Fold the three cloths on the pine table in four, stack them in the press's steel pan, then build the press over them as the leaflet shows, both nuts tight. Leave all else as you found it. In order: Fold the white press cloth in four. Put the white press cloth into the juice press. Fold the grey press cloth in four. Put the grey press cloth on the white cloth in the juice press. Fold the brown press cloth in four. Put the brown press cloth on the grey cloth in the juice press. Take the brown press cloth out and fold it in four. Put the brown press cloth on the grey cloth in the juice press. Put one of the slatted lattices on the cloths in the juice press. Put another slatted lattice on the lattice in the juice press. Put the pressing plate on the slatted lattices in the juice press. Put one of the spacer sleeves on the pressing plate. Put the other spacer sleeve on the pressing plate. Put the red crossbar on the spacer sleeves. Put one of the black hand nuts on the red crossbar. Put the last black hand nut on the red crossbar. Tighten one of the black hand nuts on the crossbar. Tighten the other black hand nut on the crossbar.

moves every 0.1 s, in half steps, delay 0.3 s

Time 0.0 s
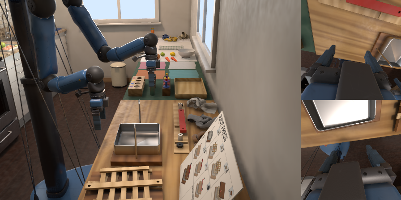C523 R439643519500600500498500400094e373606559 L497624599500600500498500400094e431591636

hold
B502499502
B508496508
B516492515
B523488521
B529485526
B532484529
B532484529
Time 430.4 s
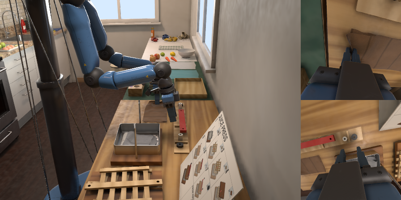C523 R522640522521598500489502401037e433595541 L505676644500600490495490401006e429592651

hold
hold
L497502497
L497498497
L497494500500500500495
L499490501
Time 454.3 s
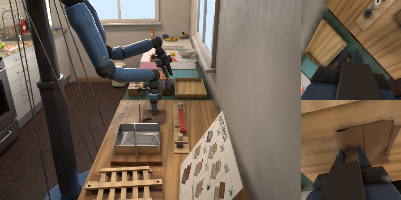C523 R500676610500600495494495400041e442591564 L526637663534594499417529452023e427593654

R499506490497500500493
R499506490
R499506490497500500493
R497506489496500501500
R496506487496500501494
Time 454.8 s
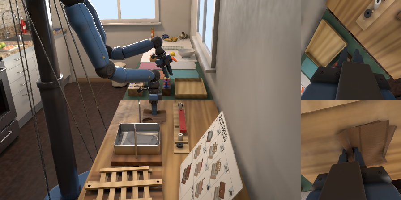C523 R500676608500600493494493400023e442591564 L526637664534594499417529452023e427593654

R497506489496500501500
R497506491494500500492
R497506491493500501492
R497506489493500501493
R497506491494500500493
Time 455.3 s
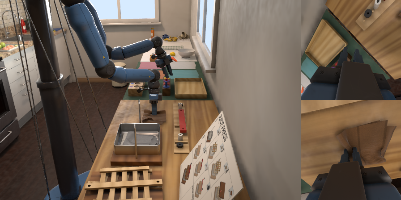C523 R500676606499600491494491401015e442591564 L526637664534594499417529452023e427593654

R497506494497500500493
hold
hold
hold
hold
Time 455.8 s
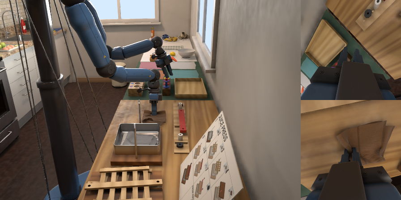C523 R500676605499599486494486401013e443591565 L526637664534594499417529452023e427593654

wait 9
R499502496
R497496494501500501500
R497490494503500500500
R499484499504500499500
R500480500
R499480499503500500500
R500480497503500500500
R500478497503500500500
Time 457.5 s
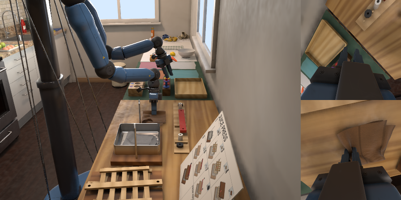C523 R500674605500599488494488401012e441592563 L526637663534594499417529452023e427593654

R499480499503500500500
R499484499503500500500
R500488500503500500500
R500490500503500500500
hold
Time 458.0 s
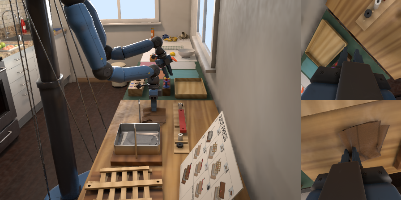C523 R500668604500600491494491401012e439593560 L526637664534594499417529452023e427593654

hold
hold
hold
hold
hold
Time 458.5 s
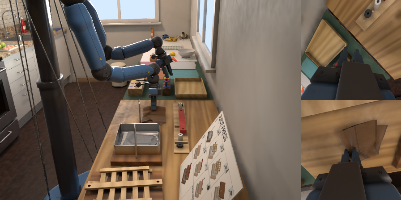C523 R500666604500600493494493400012e438593559 L526637663534594499417529452023e427593654

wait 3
R500502503
R500506506497500500500
R500510508
R500512511497500500500
R500514511497500500500
R501514513497500500500
R501512513
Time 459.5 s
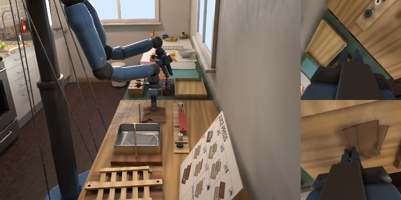C523 R500668605500600491494491401012e439592561 L526637663534594499417529452023e427593654

R500512511
R498510510
R500508508500500500510
R500504506500500500508
hold
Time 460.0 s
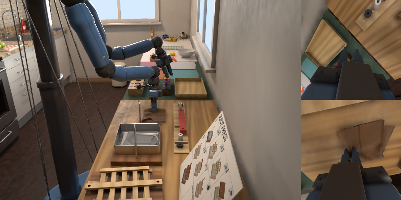C523 R500672609499599489494489401012e442591564 L526637664534594499417529452023e427593654

R500498500
hold
hold
R500500500500500500515
hold
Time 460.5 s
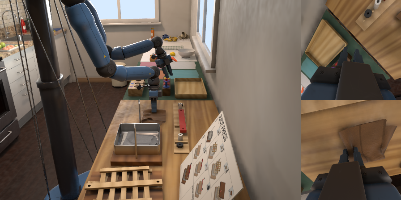C523 R500672610500599489494489401020e443590565 L526637663534594499417529452023e427593654

R500498500
hold
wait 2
R500498500500500500511
R500496500
R500492500500500500507
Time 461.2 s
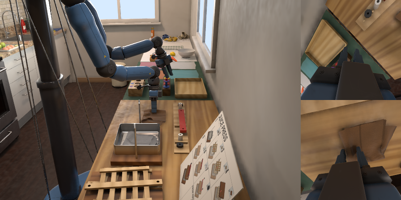C523 R500672610500599489494489401035e443590565 L526637664534594499417529452023e427593654

R499488496503500500500
R499484496503500500506
R499484496503500500500
R500486497503500500500
R500490497503500500500
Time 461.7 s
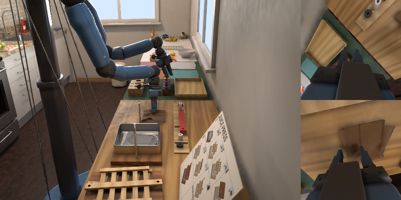C523 R500671609500600490494490401053e442591564 L526637664534594499417529452023e427593654

R500492497
hold
R500498500500500500503
hold
hold
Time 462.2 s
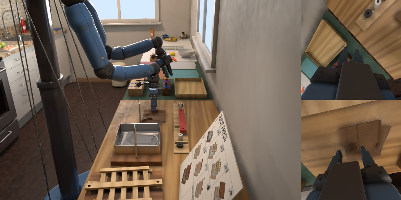C523 R500667608500600493494493400059e440592562 L526637663534594499417529452023e427593654

hold
hold
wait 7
R501506501501500499500
R503512500503500500497
R504518501506498500500
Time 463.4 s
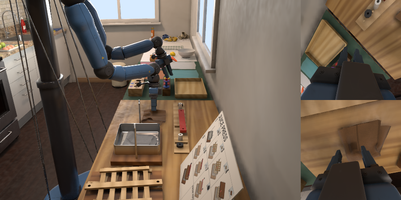C523 R500667609500600493494493400062e440592562 L526637663534594499417529452023e427593654

R504522501 L500500500
R501524501503498500500
R500522500
R500520500
R499516501
